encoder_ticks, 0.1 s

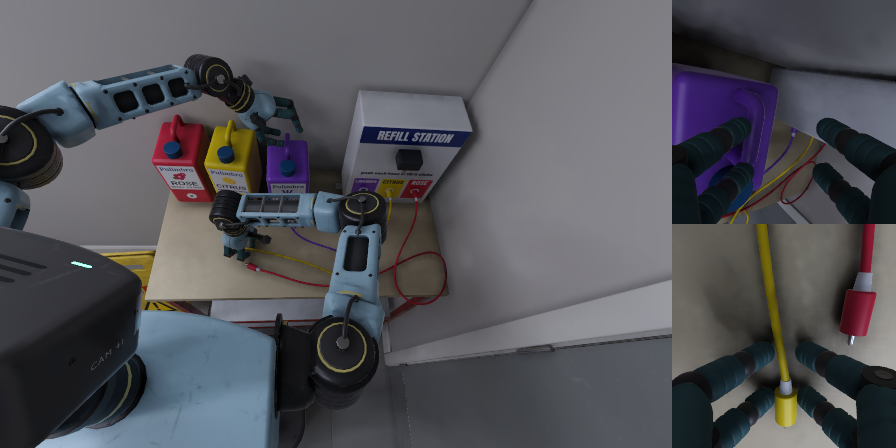R joints 73 20 -103 98 -109 74 100, 393 -22 14, 0 0 -100, -95 31 0, 13, tips 19 -14 130, 19 16 130, -19 17 131, -19 -14 131. L joints 108 -3 -118 52 -35 45 -37, 596 -145 275, 18 -61 -77, 22 -74 64, 44, tips 19 30 131, 19 -30 131, -19 -30 131, -19 30 131. Torso joints 702. Base. Camera 56 -185 841, 45 -11 -89, -3 -99 11
2880,2280,878,3163,804,2891,3188,13,19,-14,130,19,16,130,-19,17,131,-19,-14,131,3281,2017,705,2645,1655,2565,1626,44,19,30,131,19,-30,131,-19,-30,131,-19,30,131,702,0,0,2048

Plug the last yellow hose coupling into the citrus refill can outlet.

2875,2278,874,3157,801,2887,3187,0,19,10,116,19,-21,107,-19,-20,107,-19,22,106,3281,2016,705,2642,1655,2567,1625,44,19,30,131,19,-30,131,-19,-30,131,-19,30,131,701,0,0,2048
